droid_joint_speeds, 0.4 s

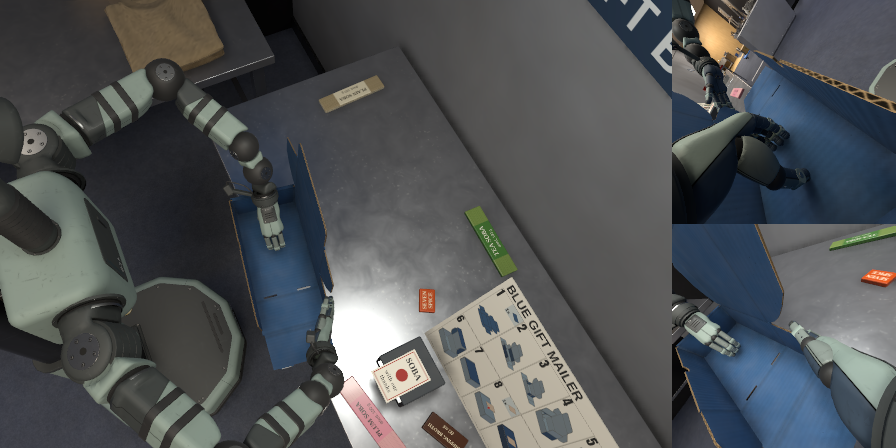R joints 106 68 37 98 8 -38 -24, 429 -230 884, -41 82 -40, 87 22 -44, 26, tips 48 87 63, 22 120 81, 4 129 85, -15 122 82. L joints 87 25 69 91 35 -16 -122, 446 6 815, 4 -1 -100, 18 98 -1, 48, tips 13 -10 104, 18 -70 105, 3 -70 105, -10 -70 102. Torso joints 732. Base. Camera 338 -501 2097, 20 33 -92, 90 -43 4

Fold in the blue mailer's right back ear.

[-0.12, 0.11, -0.07, 0.45, -0.19, 0.26, -0.15, 0.70, -0.005, 0.002, 0.000, 0.000, 0.000, 0.000, 0.000, 0.000, 0.000, 0.000, 0.000, 0.000, 0.00, 0.00, 0.00, -0.01, 0.00, -0.01, -0.01, 0.35, 0.000, 0.000, 0.000, 0.000, 0.000, 0.000, 0.000, 0.000, 0.000, 0.000, 0.000, 0.000, 0.000, 0.000, 0.000, 0.000]
